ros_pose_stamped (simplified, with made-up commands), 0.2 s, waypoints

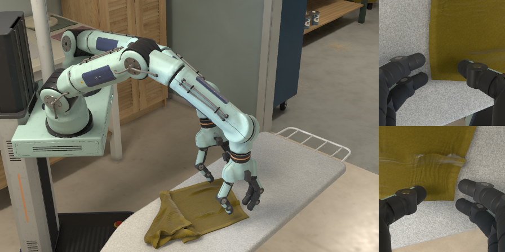R 636 -579 922, 2 1 -100, 91 42 3, 43, tips 0 -33 176, 15 32 178, -15 32 178. L 590 -407 923, 18 -21 -96, -93 -34 -10, 43, tips 0 33 177, 15 -32 178, -15 -32 178. Camera 419 -1880 1950, 4 87 -49, 100 -5 0
right_pose: {position: {x: 0.6359, y: -0.5792, z: 0.9215}, orientation: {x: 0.541, y: 0.841, z: 0.011, w: 0.008}}
right_gripper: {position: 0.0430}
right_thumb: {thumb_x: 0.0000, thumb_y: -0.0334, thumb_z: 0.1764}
right_index: {index_x: 0.0152, index_y: 0.0323, index_z: 0.1781}
right_middle: {middle_x: -0.0152, middle_y: 0.0319, middle_z: 0.1779}
left_pose: {position: {x: 0.5901, y: -0.4074, z: 0.9225}, orientation: {x: 0.808, y: -0.572, z: 0.135, w: 0.035}}
left_gripper: {position: 0.0430}
left_thumb: {thumb_x: 0.0000, thumb_y: 0.0333, thumb_z: 0.1768}
left_index: {index_x: 0.0152, index_y: -0.0324, index_z: 0.1784}
left_middle: {middle_x: -0.0152, middle_y: -0.0318, middle_z: 0.1780}

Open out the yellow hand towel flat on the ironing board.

right_pose: {position: {x: 0.6361, y: -0.5796, z: 0.9070}, orientation: {x: 0.538, y: 0.842, z: 0.012, w: 0.011}}
right_gripper: {position: 0.0428}
right_thumb: {thumb_x: 0.0000, thumb_y: -0.0335, thumb_z: 0.1763}
right_index: {index_x: 0.0152, index_y: 0.0324, index_z: 0.1780}
right_middle: {middle_x: -0.0152, middle_y: 0.0320, middle_z: 0.1779}
left_pose: {position: {x: 0.5902, y: -0.4078, z: 0.9084}, orientation: {x: 0.809, y: -0.571, z: 0.136, w: 0.035}}
left_gripper: {position: 0.0429}
left_thumb: {thumb_x: 0.0000, thumb_y: 0.0329, thumb_z: 0.1768}
left_index: {index_x: 0.0152, index_y: -0.0321, index_z: 0.1783}
left_middle: {middle_x: -0.0152, middle_y: -0.0317, middle_z: 0.1779}
